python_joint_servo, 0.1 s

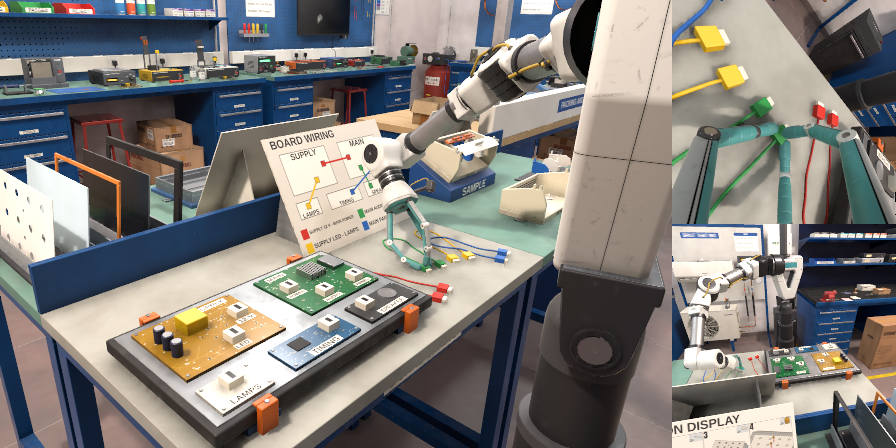R joints 71 64 -119 53 -52 91 74, 315 -476 866, -56 43 -71, 24 90 36, 10, tips 0 -15 198, 4 2 195, -12 8 198. Torso joints 483. Base. Camera 58 574 1377, 39 -85 -37, -91 -42 2
arm.servo_j([1.231, 1.122, -2.085, 0.926, -0.904, 1.592, 1.286])
arm.gripper.move(0.010)
arm.move_thumb(0.000, -0.015, 0.198)
arm.move_index(0.004, 0.002, 0.195)
arm.move_middle(-0.012, 0.008, 0.198)
torso.move(0.483)
base.move(0.000, 0.000, 0.000)

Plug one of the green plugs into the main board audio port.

arm.servo_j([1.243, 1.134, -2.083, 0.943, -0.912, 1.597, 1.294])
arm.gripper.move(0.008)
arm.move_thumb(0.000, -0.013, 0.198)
arm.move_index(0.009, 0.006, 0.198)
arm.move_middle(-0.010, 0.002, 0.197)
